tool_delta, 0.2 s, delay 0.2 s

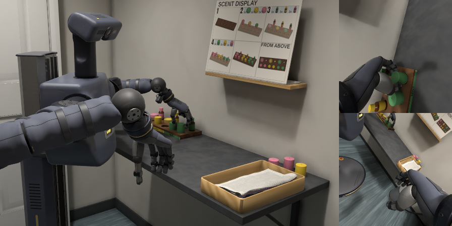R -49 369 876, 0 100 0, 48 0 88, 62, tips 15 9 125, 21 85 125, 4 85 126, -13 86 122, -27 88 109. L 60 482 1738, 3 97 24, -99 0 13, 32, tips 15 -25 124, 23 -72 125, 6 -72 125, -10 -43 56, -22 -42 51. Base. Camera 1342, 0 24 97, 100 -1 0

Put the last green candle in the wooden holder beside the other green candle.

R500500500500500500501t500500500i500500500m500500500r500500500l500500500 L501500505500500500485t500489498i499506499m500505499r500501500l501501500 B500500500
